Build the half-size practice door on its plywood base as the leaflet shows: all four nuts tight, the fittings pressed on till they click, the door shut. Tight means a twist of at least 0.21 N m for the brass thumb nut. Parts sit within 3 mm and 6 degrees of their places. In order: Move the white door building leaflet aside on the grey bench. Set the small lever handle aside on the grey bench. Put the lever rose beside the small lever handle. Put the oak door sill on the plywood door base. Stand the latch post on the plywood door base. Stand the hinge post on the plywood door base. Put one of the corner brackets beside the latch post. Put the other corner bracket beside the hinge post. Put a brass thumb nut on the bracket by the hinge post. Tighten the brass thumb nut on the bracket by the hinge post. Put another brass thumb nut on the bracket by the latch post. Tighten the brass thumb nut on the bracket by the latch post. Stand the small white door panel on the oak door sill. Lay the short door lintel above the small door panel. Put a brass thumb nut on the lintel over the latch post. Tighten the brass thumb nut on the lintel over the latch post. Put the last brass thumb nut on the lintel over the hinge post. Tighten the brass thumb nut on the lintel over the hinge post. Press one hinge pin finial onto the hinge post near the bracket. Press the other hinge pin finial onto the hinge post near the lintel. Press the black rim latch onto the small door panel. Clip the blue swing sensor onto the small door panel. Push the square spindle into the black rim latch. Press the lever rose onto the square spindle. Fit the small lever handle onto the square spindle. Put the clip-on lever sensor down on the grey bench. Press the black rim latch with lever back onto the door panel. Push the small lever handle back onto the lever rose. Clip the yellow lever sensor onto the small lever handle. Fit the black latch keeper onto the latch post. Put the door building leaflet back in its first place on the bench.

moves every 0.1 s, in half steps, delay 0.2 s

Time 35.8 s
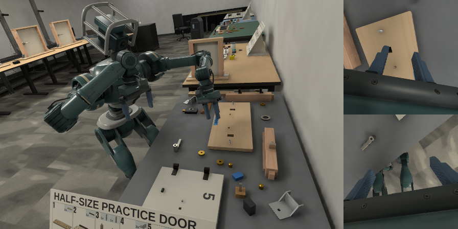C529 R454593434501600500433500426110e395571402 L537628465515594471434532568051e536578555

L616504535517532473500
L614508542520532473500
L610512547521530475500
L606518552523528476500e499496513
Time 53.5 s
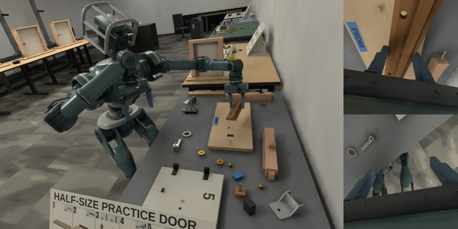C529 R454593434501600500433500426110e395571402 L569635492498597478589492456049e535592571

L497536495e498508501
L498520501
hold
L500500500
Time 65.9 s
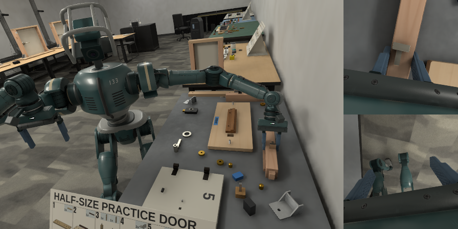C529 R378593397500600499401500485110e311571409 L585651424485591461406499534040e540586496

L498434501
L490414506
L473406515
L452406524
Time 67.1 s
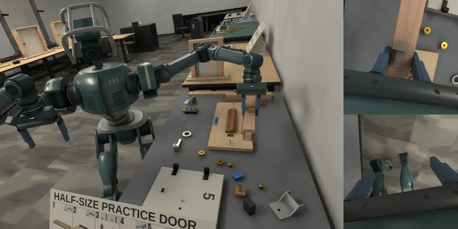C529 R378593397500600499401500485110e311571409 L565611435486591461406500533040e533561521

hold
hold
B499500503
B498500511
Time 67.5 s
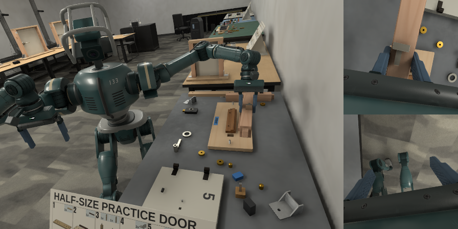C529 R378593397500600499401500485110e311571409 L563609436485591461406499534040e533560522

B496501522
B494501533
B492501544
B490500554
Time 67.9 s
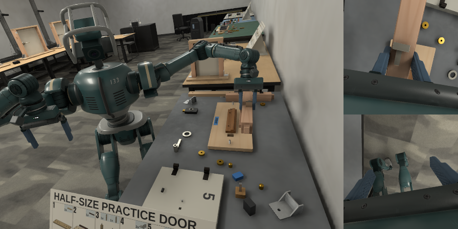C529 R382593397501600499402500480110e314571407 L566609444487591460404499529040e532560527

B488500562
B487501568
B486501573
B486501577
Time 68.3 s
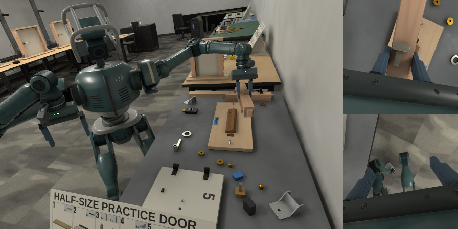C529 R399593399501600499407500464110e329571399 L572609477494591458401499513040e525560550

B486500579
B486500579
B486501576
B486501572
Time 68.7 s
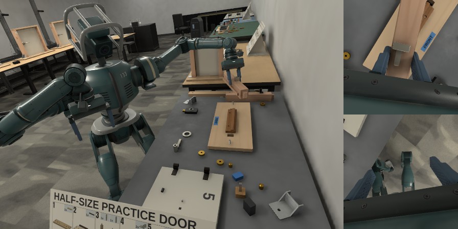C529 R421593407501600500417500444110e353571390 L571609522504591458401499490040e509560583

B487501566
B489501559
B491501551
B493500542
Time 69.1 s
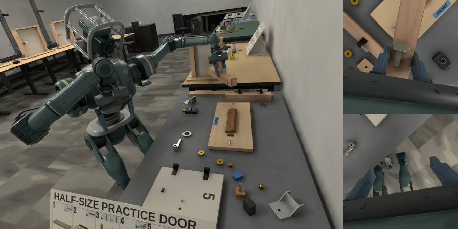C529 R439593418501600500431500427110e376571387 L561609563513591460405499469040e487560609

B495500531
B496500519
hold
hold
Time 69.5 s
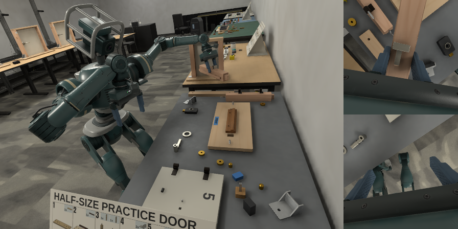C529 R448593426501600500440500420110e391571388 L553609583517591461409499458040e472560622

hold
hold
hold
L500490484500508493500
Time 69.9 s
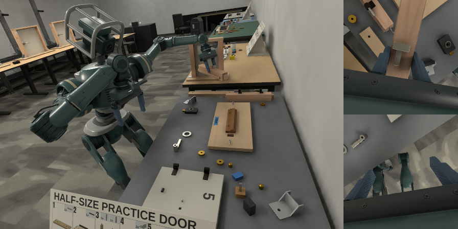C529 R448593426501600500440500420110e392571388 L552609584517591462409499458040e470560624

L499480466503516485500
L499468443507526475500
L498462425509534467500
L498460409512542461500
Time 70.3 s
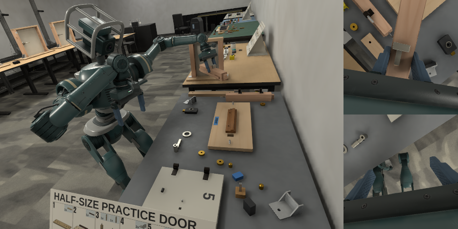C529 R448593426501600500440500420110e392571388 L552607579521590462406507465040e470560624

L498462397514544457500
L498468393516544456500
L498474393519544457500
L498482393523544456500
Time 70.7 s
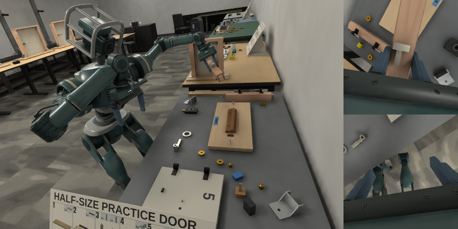C529 R448593426501600500440500420110e392571388 L552599559535586463407537497040e472562623

L497488391526542457500
L498492388526542457500
L499494390526540457500
L500494389530538457500
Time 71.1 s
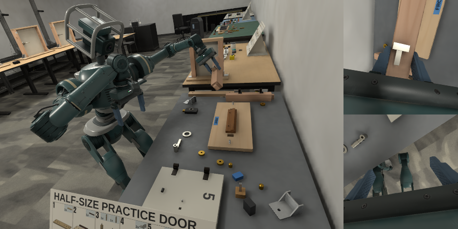C529 R448593426501600500440500420110e392571388 L552596535550579465428561535040e485572618

L498492388532536456500
L496492385535536457500
L497494386536534458500
L498498388539532459500
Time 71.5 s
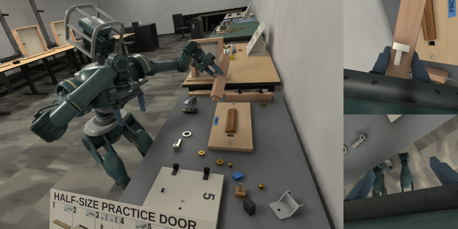C529 R448593426501600500440500420110e392571388 L551595511564569467463565566040e504595596

L496502389541530460500
L495508392541528460500
L496518394544528461500
L497528395547526461500
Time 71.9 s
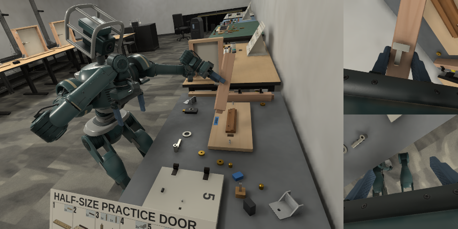C529 R448593426501600500440500420110e392571388 L551595487576558470499546589040e513598572

L496534401546522464500
L496544421537516472500
L499550447526512480500
L501548474513506490500
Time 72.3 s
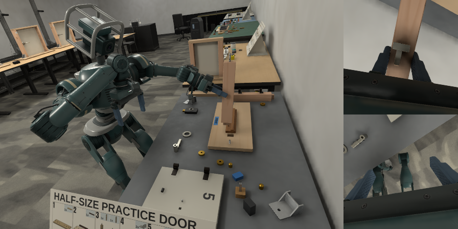C529 R448593426501600500440500420110e392571388 L550601465585546474524511597040e515598552

L500538493
L501522502500500500500
hold
hold
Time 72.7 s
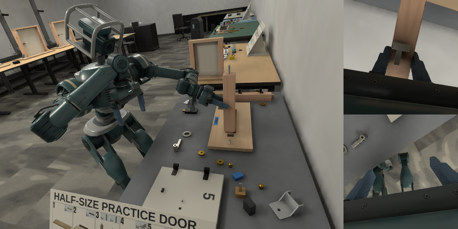C529 R448593426501600500440500420110e392571388 L550610460587542475528501596040e514600546

hold
hold
hold
L499498498
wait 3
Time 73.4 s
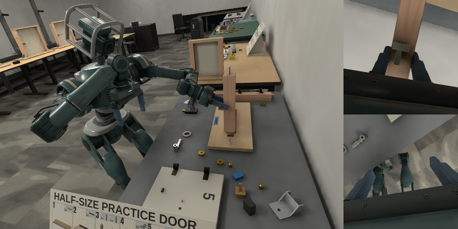C529 R448593426501600500440500420110e392571388 L550610460587542475528501596040e514601546

L503502505
L506506510
L505508509
L503508505
L501506502
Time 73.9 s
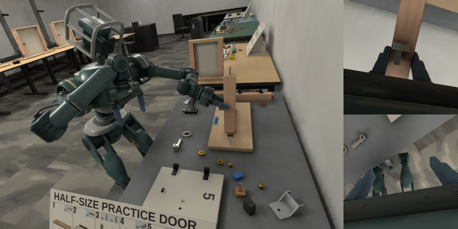C529 R448593426501600500440500420110e392571388 L551611461587542475528501596040e514601547

hold
hold
hold
L498500501
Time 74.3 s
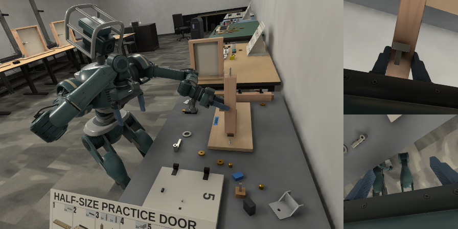C529 R448593426501600500440500420110e392571388 L551613461587542475528501596040e514602548

L498504501
L498508501
L500508500
hold
hold
